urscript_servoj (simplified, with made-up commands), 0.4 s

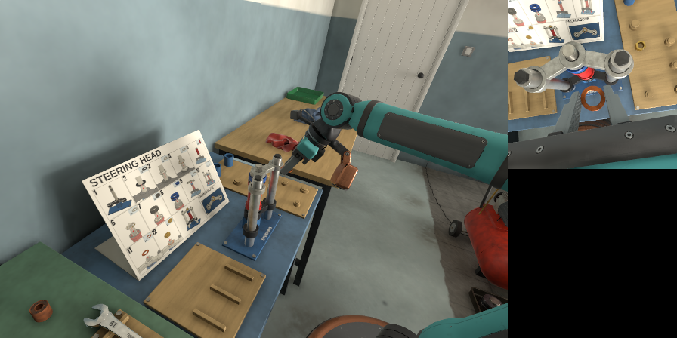R joints 0 -21 114 14 61 149, 532 49 259, 43 21 -88, 45 -89 1, 35. Camera 124 575 642, 61 -59 -52, -64 -76 11
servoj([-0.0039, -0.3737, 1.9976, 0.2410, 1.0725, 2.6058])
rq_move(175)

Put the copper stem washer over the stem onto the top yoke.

servoj([-0.1110, -0.2626, 1.8887, 0.2354, 1.0564, 2.6383])
rq_move(198)
